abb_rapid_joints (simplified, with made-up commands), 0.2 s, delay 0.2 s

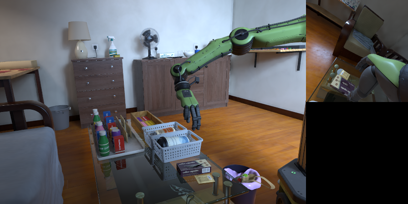R joints -55 85 33 71 68, 212 -703 614, 1 3 -100, 93 37 2, 73, tips 15 3 125, 24 90 126, 6 91 125, -10 41 66. Torso joints 426. Base. Camera 1012 -680 903, -95 -21 -24, -21 98 -4
MoveAbsJ [-55.3,84.8,33.4,70.6,68.1], v10, fine, tool0;
g_MoveTo 73.0;
Set_thumb [15.0,2.8,124.6];
Set_index [23.9,90.4,125.5];
Set_middle [6.1,91.2,125.3];
Set_ring [-9.7,40.5,66.0];
Set_torso [426.5];
Set_base [0.0,0.0,0.0];

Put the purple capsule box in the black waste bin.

MoveAbsJ [-55.3,85.0,32.7,71.6,68.4], v150, fine, tool0;
g_MoveTo 73.1;
Set_thumb [15.1,2.7,124.8];
Set_middle [5.8,90.7,125.3];
Set_ring [-9.6,40.4,66.0];
Set_torso [379.2];
Set_base [0.1,0.0,0.0];
